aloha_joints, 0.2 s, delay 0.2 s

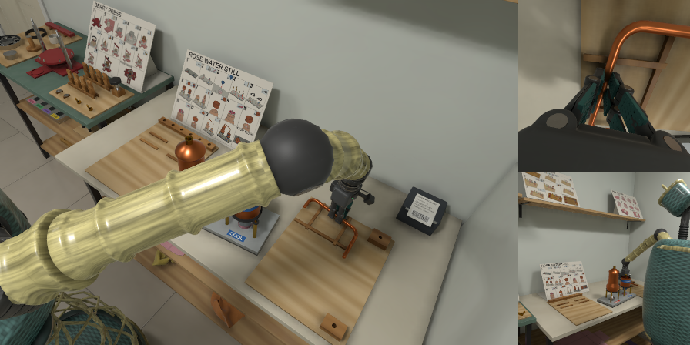R joints 127 45 3 79 -40 -48 -80, 753 -664 37, 0 0 -100, -95 31 0, 11. Torso joints 589. Base. Camera 30 -694 913, 63 28 -72, 46 -89 5
[2.220, 0.790, 0.059, 1.371, -0.694, -0.840, -1.388, 0.10, 0.589, 0.000, 0.000, 0.000]

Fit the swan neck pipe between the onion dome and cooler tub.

[2.299, 0.795, 0.051, 1.385, -0.712, -0.902, -1.376, 0.00, 0.591, 0.000, 0.000, 0.000]
